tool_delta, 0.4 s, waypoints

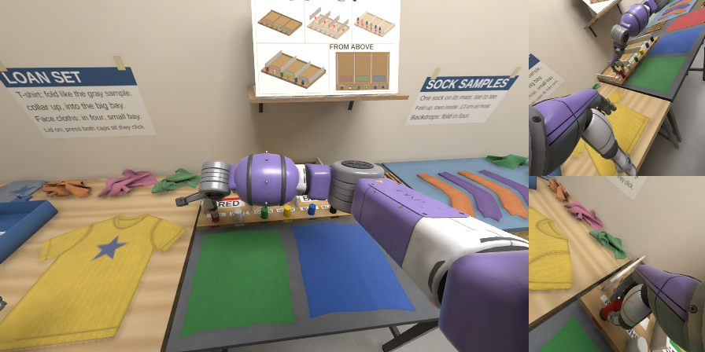R -165 430 398, 0 100 0, -43 0 90, 17, tips 15 30 124, 24 62 125, 6 62 125, -10 43 55. L -407 293 40, 0 100 0, -38 0 -93, 96, tips 15 12 123, 21 -106 124, 4 -106 125, -13 -107 122. Base. Head -28 36. Camera 495, 0 59 81, 100 0 0

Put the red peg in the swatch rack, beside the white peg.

R499499507500500500485t501512497i499494498m500494498r500500500 L500500500 B500500500
